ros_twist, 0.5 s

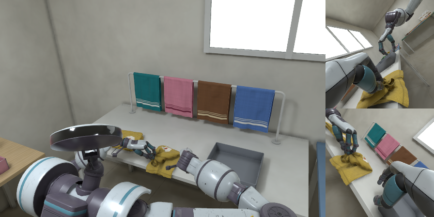R 657 -195 908, 35 -1 -94, 86 40 32, 40, tips 22 28 153, 30 88 155, 6 88 154. L 696 58 868, 30 -54 -79, -15 79 -60, 0, tips 18 -44 154, 26 -62 154, 5 -62 155. Base. Camera -375 -598 1816, 79 42 -44, 45 -89 -4

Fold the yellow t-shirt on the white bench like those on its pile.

right_twist: {linear: {x: 0.000, y: 0.000, z: 0.000}, angular: {x: 0.00, y: 0.00, z: 0.00}}
right_gripper: {position: 0.040}
right_thumb: {thumb_x: 0.000, thumb_y: 0.000, thumb_z: 0.000}
right_index: {index_x: 0.000, index_y: 0.000, index_z: 0.000}
right_middle: {middle_x: 0.000, middle_y: 0.000, middle_z: 0.000}
left_twist: {linear: {x: 0.008, y: 0.007, z: -0.022}, angular: {x: -0.05, y: 0.00, z: 0.00}}
left_gripper: {position: 0.000}
left_thumb: {thumb_x: 0.000, thumb_y: 0.000, thumb_z: 0.000}
left_index: {index_x: 0.000, index_y: 0.000, index_z: 0.000}
left_middle: {middle_x: 0.000, middle_y: 0.000, middle_z: 0.000}
cmd_vel: {linear: {x: 0.000, y: 0.000}, angular: {z: 0.000}}
